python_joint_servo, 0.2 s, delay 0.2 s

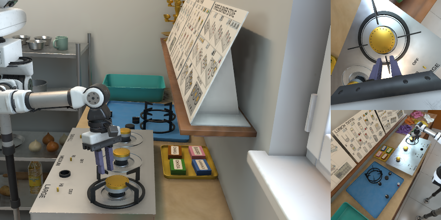R joints 89 97 -82 80 -90 91 -144, 653 -469 126, 12 -12 -99, -71 -71 0, 22. Torso joints 580. Base. Camera 767 -1458 667, 5 94 -33, 100 -4 5
arm.servo_j([1.561, 1.691, -1.434, 1.401, -1.575, 1.584, -2.509])
arm.gripper.move(0.022)
torso.move(0.580)
base.move(0.000, 0.000, 0.000)

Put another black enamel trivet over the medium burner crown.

arm.servo_j([1.519, 1.781, -1.369, 1.491, -1.490, 1.669, -2.359])
